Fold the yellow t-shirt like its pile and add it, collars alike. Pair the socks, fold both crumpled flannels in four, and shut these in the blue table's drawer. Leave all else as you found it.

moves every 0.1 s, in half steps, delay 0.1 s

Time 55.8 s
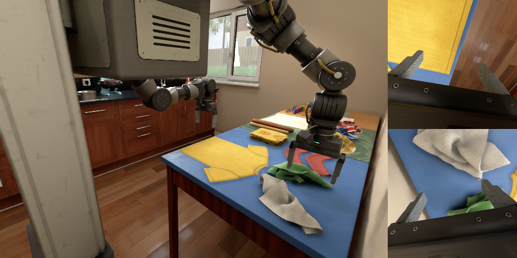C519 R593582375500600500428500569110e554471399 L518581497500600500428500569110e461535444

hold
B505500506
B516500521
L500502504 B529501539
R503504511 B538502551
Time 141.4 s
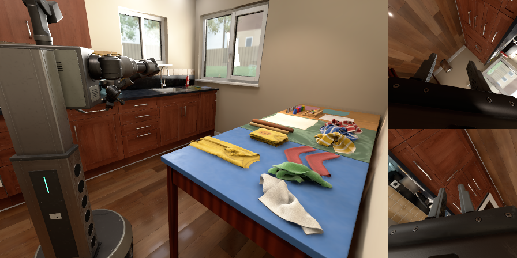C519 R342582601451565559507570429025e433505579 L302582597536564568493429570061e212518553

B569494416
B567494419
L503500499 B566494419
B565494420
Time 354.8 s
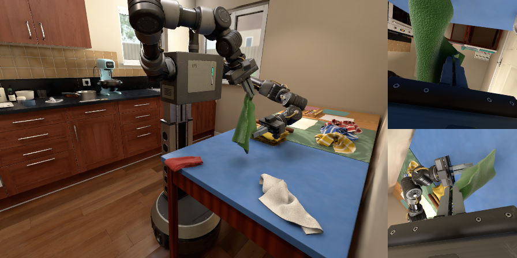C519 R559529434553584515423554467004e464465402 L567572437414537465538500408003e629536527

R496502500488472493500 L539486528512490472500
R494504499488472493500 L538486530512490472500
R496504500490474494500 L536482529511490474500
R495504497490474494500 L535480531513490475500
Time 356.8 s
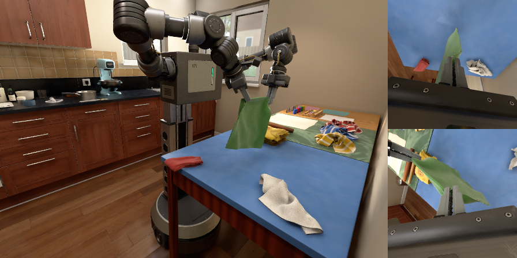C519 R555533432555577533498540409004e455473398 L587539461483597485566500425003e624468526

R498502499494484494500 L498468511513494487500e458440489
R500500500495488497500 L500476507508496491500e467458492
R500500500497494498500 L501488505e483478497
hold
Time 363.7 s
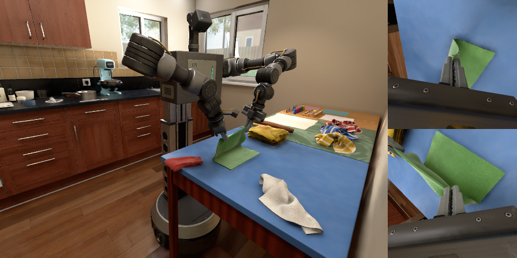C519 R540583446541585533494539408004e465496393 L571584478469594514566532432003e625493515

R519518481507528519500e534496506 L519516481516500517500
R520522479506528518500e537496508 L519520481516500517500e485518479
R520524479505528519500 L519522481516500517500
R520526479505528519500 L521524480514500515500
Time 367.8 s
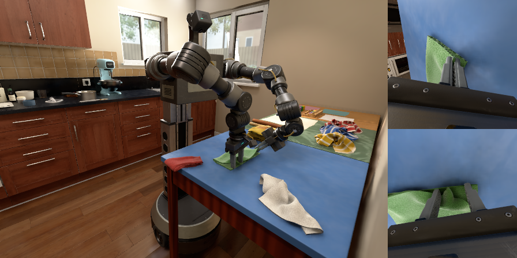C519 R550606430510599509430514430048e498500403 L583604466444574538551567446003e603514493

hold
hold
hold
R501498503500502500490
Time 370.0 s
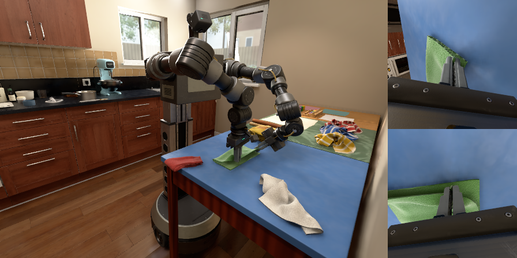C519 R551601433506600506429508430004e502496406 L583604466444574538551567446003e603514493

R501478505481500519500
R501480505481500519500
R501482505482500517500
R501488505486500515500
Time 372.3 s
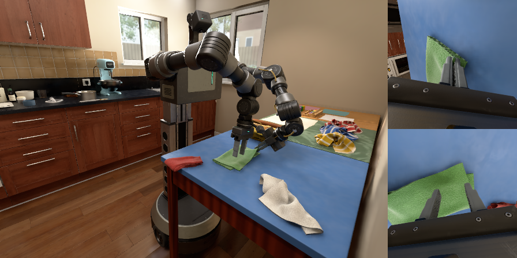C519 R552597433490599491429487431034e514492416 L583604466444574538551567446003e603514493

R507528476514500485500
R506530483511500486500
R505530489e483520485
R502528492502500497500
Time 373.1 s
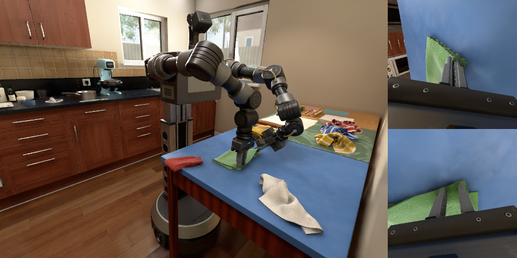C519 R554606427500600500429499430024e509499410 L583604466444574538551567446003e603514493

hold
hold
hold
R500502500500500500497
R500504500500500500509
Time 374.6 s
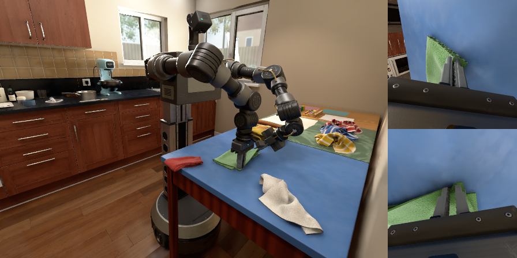C519 R554607427499600500429499430013e509500410 L583604466444574538551567446003e603514493

R500504500500500500494
R500504500500500500495
hold
hold
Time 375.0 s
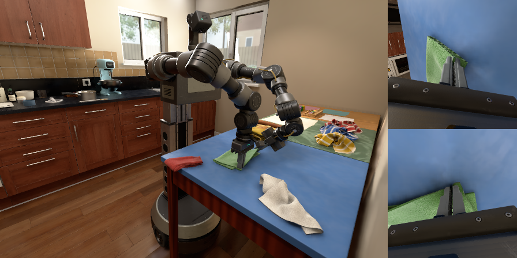C519 R554608427499600500429499430000e509500410 L583604466444574538551567446003e603514493

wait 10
R499502502500500500540
R501500503
R501496503
R502494501501500498500
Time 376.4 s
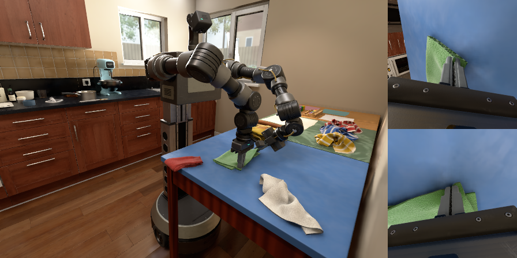C519 R554607428499600500429499430016e509500410 L583604466444574538551567446003e603514493

R500492500
R502494501
hold
R502498504
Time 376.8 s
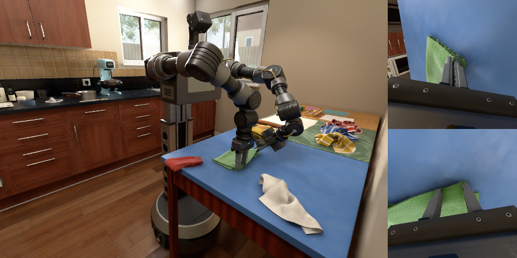C519 R554606428500600500429500430040e508499410 L583604466444574538551567446003e603514493

hold
R502498504
R502500501
hold
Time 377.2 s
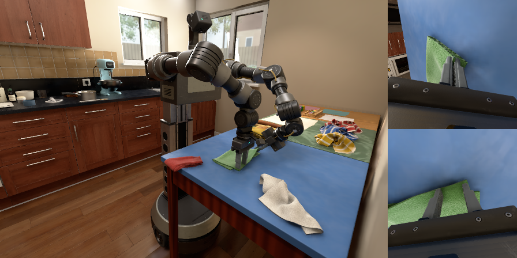C519 R554606428500600500429500430040e509499410 L583604466444574538551567446003e603514493

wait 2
R500504500
R498508499
R498508499
hold
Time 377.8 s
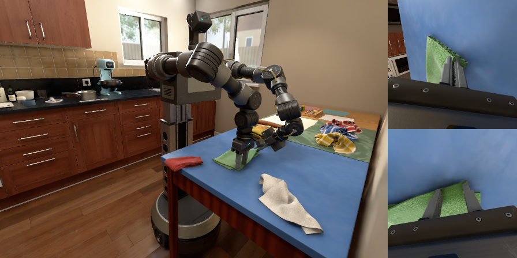C519 R554607428500600500429500430040e509500410 L583604466444574538551567446003e603514493

hold
hold
R500502500
R500504500
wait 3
R500504500
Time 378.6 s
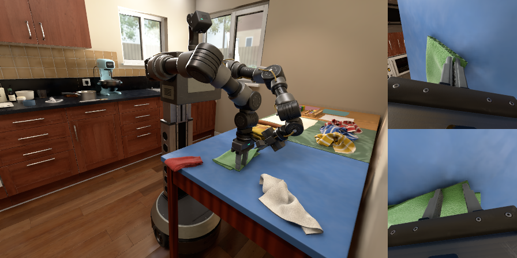C519 R554607428500600500429500430040e509500410 L583604466444574538551567446003e603514493

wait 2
R500504500500500500490
R500504500500500500490
R500504500500500500490
hold
R500504500500500500490
R500504500500500500490
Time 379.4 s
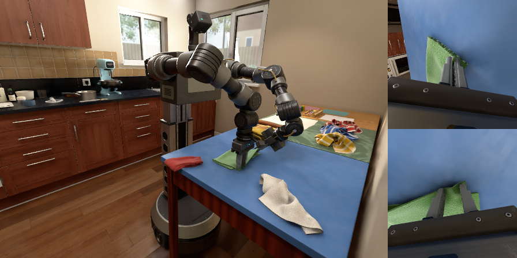C519 R554607428500600500429500430030e509500410 L583604466444574538551567446003e603514493

R500504500500500500490
R500504500500500500490
R498504499500502500490
R498504499500502500490
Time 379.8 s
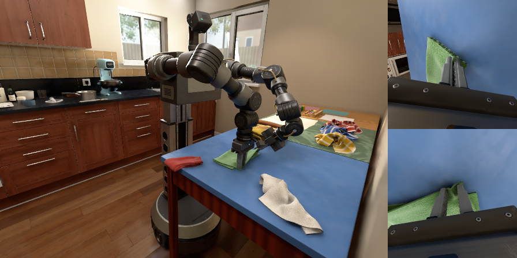C519 R554607428500600500429500430021e509500410 L583604466444574538551567446003e603514493

R500504500500500500492
R500504500500500500494
hold
R498504499500500500500
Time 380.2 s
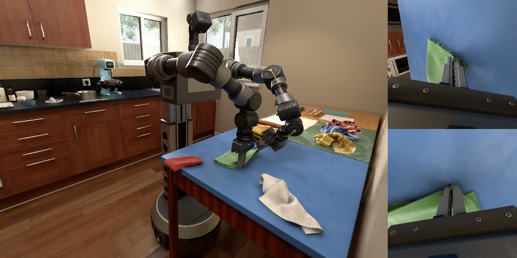C519 R555607428500600500428500430005e509500410 L583604466444574538551567446003e603514493

hold
hold
R498504499500500500490
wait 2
R498506499499500502500
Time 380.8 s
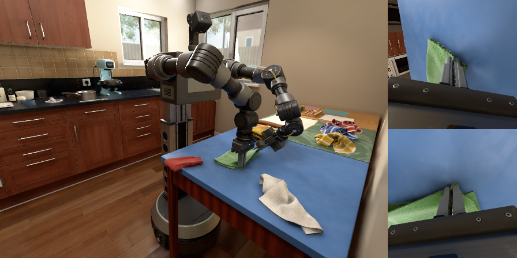C519 R555607428501600501428501430004e509500410 L583604466444574538551567446003e603514493

hold
R498504499
hold
hold
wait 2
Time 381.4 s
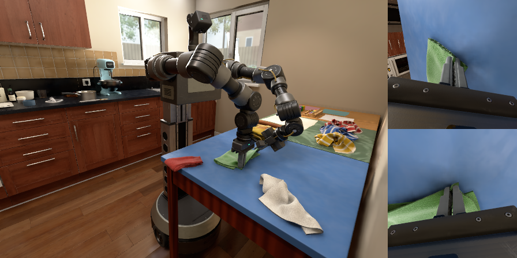C519 R555607428500600501428501430004e509500410 L583604466444574538551567446003e603514493

R499496502
R501488505
R501476510
R501468514497500501500
R498464520
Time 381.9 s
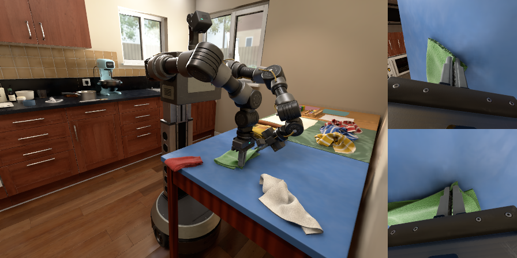C519 R555604430500600500428500430004e509497411 L583604466444573538551567446003e603514493

R493466524
R485468524
R482470526
R481470528
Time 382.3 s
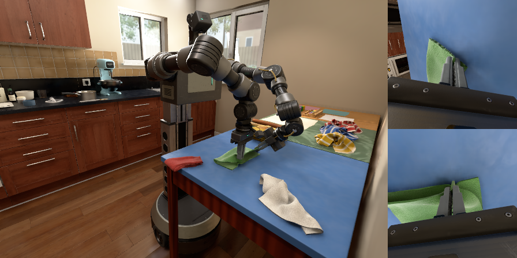C519 R553598434500600499428500430004e508493411 L583604466444573538551567446003e603514493

R481474528
R483478527
R484484523
R487488518
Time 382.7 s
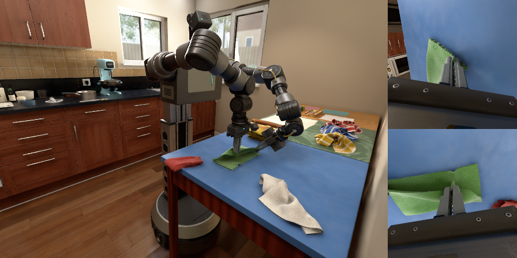C519 R550593439500600499428500430004e507489411 L583604466444573538551567446003e603514493

R490492513
hold
R498498503
R499500502
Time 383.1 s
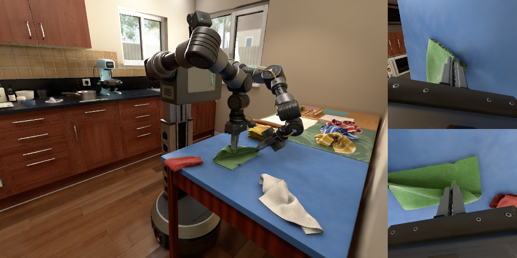C519 R548592441500600499428500430004e507489411 L583604466444573538551567446003e603514493

hold
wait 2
R496504495 L500498500
R495510490500498500500 L501496498
R494516482 L500496496
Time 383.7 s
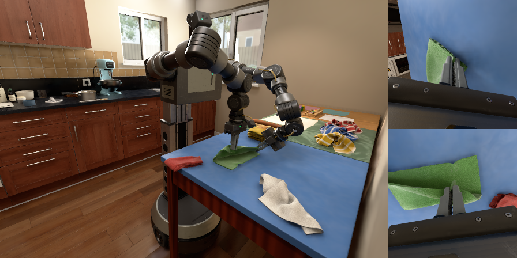C519 R547593441500600499428500430004e507489410 L583604466444573538551567446003e603514493

R496522479e490510489 L500496493
R499526478e494514491 L500498493
R501526479500500500500e495518492 L500498493
R505526480e497518493 L501502494
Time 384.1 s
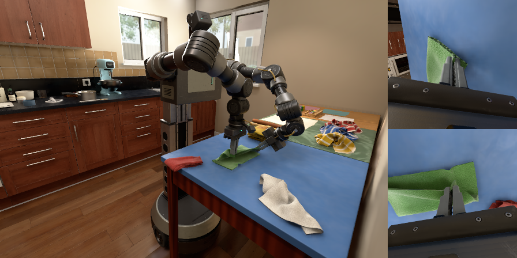C519 R547597437500600500429500430004e505492409 L583603464444573539551567446003e601514492

R507526481e503516499 L501502494
R510524483 L499504497
R511518486 L500504500
R509512489
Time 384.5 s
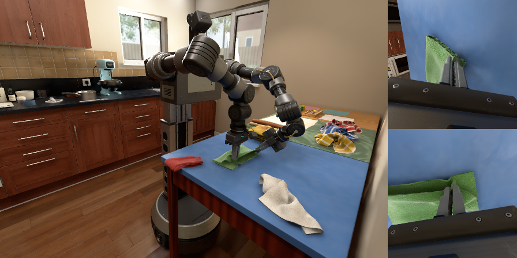C519 R549602433500600500429500430004e506496409 L583604463444573538551567446003e600515492

R505508491
R503504495 L500500500
hold
hold
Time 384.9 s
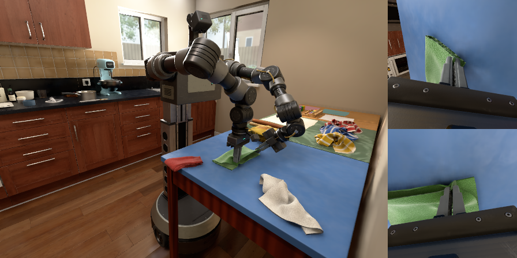C519 R550603432500600500429500430004e506497409 L583604463444573538551567446003e600515491

hold
R500500500500500500540
R500500500500500500540
R500500500500500500540
R499500502500500500540
hold
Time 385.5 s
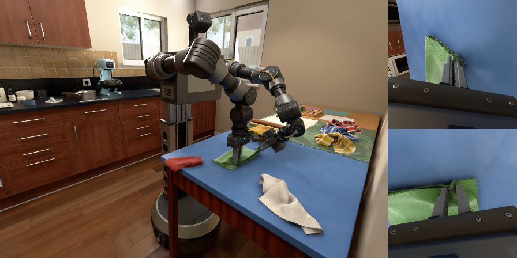C519 R550603432500600500429500430031e506497409 L583604463444574538551567446003e600515492

hold
R500498500
hold
hold
R500500500
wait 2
R498496499
R498492499
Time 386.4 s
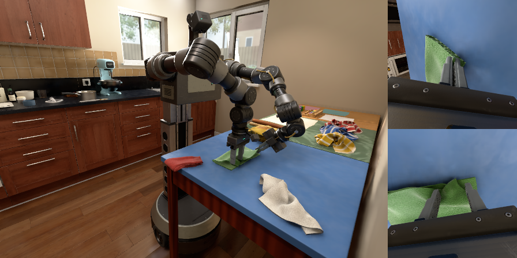C519 R550603432500600500429500430050e506496409 L583604463444574538551567446003e600515491

R499486497 L499502502
R499484497
R498482496 L500502500
R497482498 L500502500
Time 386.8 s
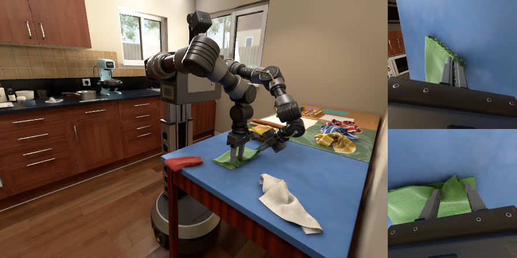C519 R550600432500600500429500430050e505494408 L583604463444573538551567446003e600515492

R497484498
R498490499
hold
L500500500
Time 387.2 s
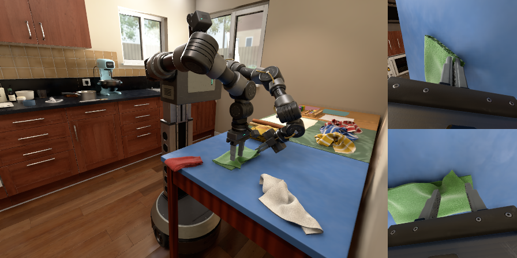C519 R549598431500600500429500430050e504493408 L583605463444573538551567446003e600516491

hold
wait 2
R499500497502500501460 L499504502
R497502493502500501460 L499506502
R497504493500500500460 L500506500
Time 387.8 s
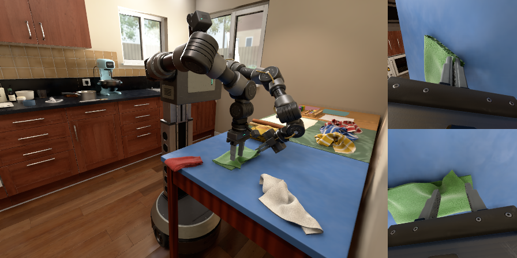C519 R549598431500600501428500430035e504493408 L583605463444573538551567446003e600516491

R498508496500500500465
R500510500 L500502500
R502512501
R502514501
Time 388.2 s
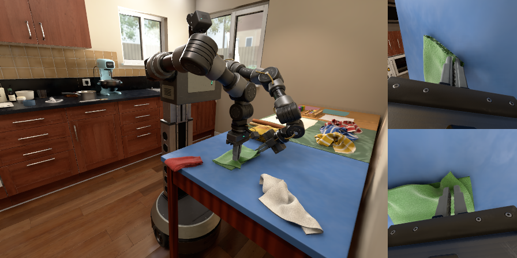C519 R549600430500600501428500430000e504494408 L583606463444573539551567446003e599517491

R500514500 L500504500
R500518500
R502520501
R501520503
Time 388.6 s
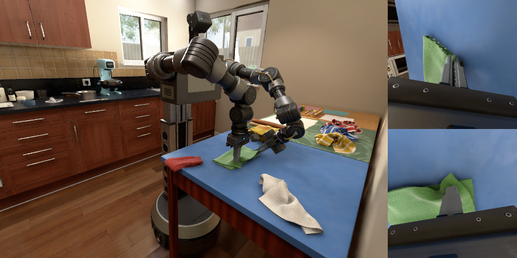C519 R549603430500600501429500430000e505497408 L583606463444573539551567446003e599517491

R502516501
R502514501
R502510501
R502506501
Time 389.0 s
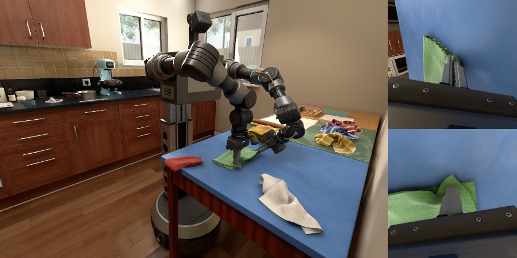C519 R549606431500600501428500430000e506499408 L583606463444573539551567446003e599517491

hold
hold
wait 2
R498500499500504500500
R496500500500510500500
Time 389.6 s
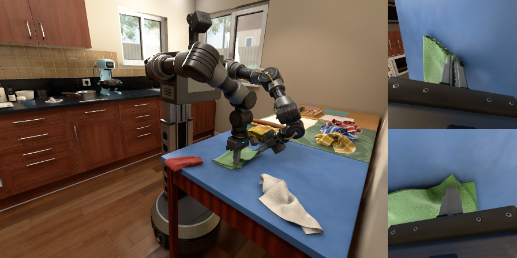C519 R549606431500600501428500431000e506500408 L583606463444573539551567446003e599517491

R492500498500518500500
R489500495500524500500
R487502494500528500500
R489502495500528500500
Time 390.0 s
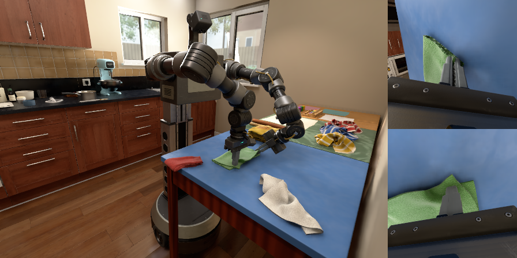C519 R547606430500600501419500442000e503501407 L583606463444573539551567446003e599517491

R489500495500528500500e490502494
R489500495500528500500e490500494
R489500495500528500500e490498494
R489502495500526500500
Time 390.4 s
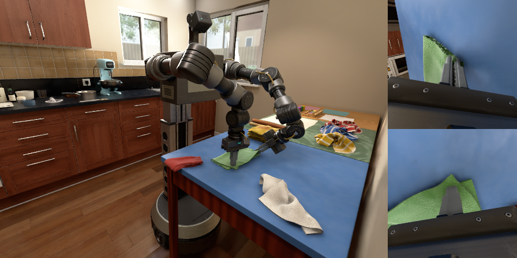C519 R545606429500600501409500459000e501501405 L583606463444573539551567446003e599517491

R490502497500524500500
R490500497499520502500
R492500498499516502500
R494500499500512500500
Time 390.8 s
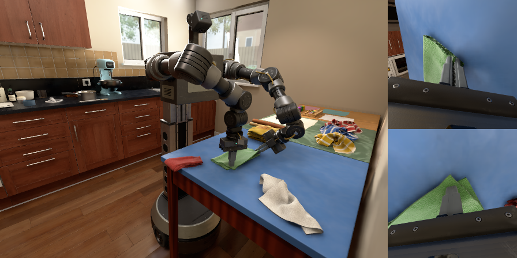C519 R543606429500600500404500472000e500501404 L583606463444573539551567446003e599517491

hold
hold
hold
L500500500500500500510
L500498500
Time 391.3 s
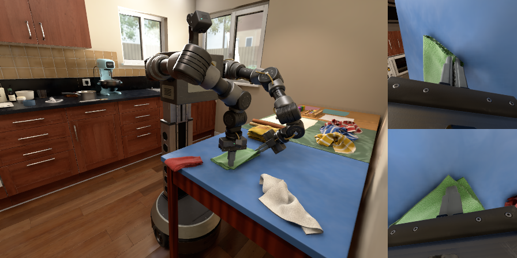C519 R543606429500600500403500475000e499502404 L583606463444573539551567446003e599517491

L500496500
L503494499
L503496499
L503496499
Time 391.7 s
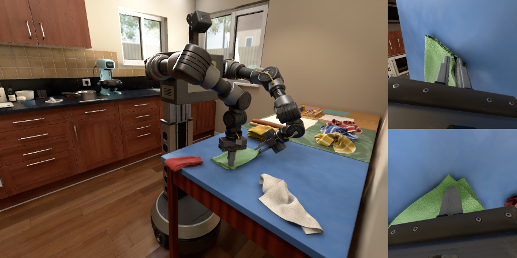C519 R543606429500600500403500475000e499502404 L583605463444573539551567446013e599516491

L500496500
hold
hold
hold
